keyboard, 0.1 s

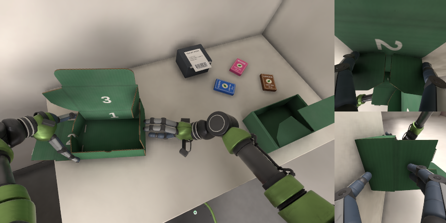R -19 568 229, -99 10 5, -11 -99 -6, 81, tips 0 -51 145, 12 45 147, -12 50 147. L -267 614 220, 66 75 2, -4 0 100, 126, tips 0 80 143, 12 -74 146, -12 -86 140. Base. Camera 636, 6 88 47, 100 -6 0

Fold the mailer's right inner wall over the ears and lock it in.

R> d8 w1 l2 x11 L> f1 w1 x1 thumb 0 1 -1 index 0 -1 -1 middle 0 -1 -1
